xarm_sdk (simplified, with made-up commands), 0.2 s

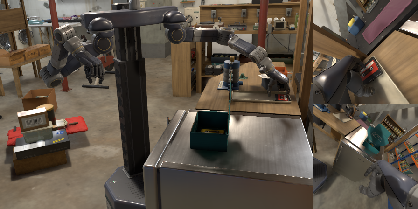R 298 -319 1056, -1 0 -100, 71 71 -1, 19, tips 15 23 125, 15 70 125, 6 44 74, -10 40 66, -21 40 59. L 512 571 880, -10 10 -99, -71 -71 0, 46, tips 15 -5 124, 14 -88 125, 6 -43 74, -10 -40 66, -22 -39 60. Base. Camera 1619 -640 1438, -85 39 -36, 44 90 -5
right.set_servo_cartesian([298.2, -318.8, 1056.1, -179.5, -0.7, 135.0])
right.set_gripper_position(167)
right.move_thumb(15.1, 23.4, 124.5)
right.move_index(15.3, 70.5, 125.0)
right.move_middle(6.4, 43.9, 74.4)
right.move_ring(-10.1, 40.3, 65.6)
right.move_little(-21.4, 39.6, 59.2)
left.set_servo_cartesian([512.5, 571.0, 880.0, -180.0, 7.9, -44.8])
left.set_gripper_position(403)
left.move_thumb(14.9, -4.9, 124.5)
left.move_index(14.2, -87.5, 125.3)
left.move_middle(6.3, -43.3, 73.8)
left.move_ring(-10.1, -40.0, 65.8)
left.move_little(-21.7, -38.7, 60.0)
base.move(0.0, 0.0, 0.0)

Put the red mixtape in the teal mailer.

right.set_servo_cartesian([297.6, -319.5, 1055.7, -179.5, -0.6, 135.0])
right.set_gripper_position(163)
right.move_thumb(15.3, 23.4, 124.5)
right.move_index(15.3, 70.4, 125.0)
right.move_middle(6.4, 44.0, 74.6)
right.move_ring(-10.1, 40.2, 65.3)
right.move_little(-21.0, 39.6, 59.2)
left.set_servo_cartesian([505.8, 566.0, 873.8, -180.2, 8.0, -44.8])
left.set_gripper_position(408)
left.move_thumb(14.8, -5.0, 124.5)
left.move_index(14.9, -88.2, 125.4)
left.move_middle(6.3, -43.0, 73.3)
left.move_ring(-10.1, -40.3, 64.9)
left.move_little(-21.4, -38.6, 60.0)
base.move(0.0, -0.1, 0.0)
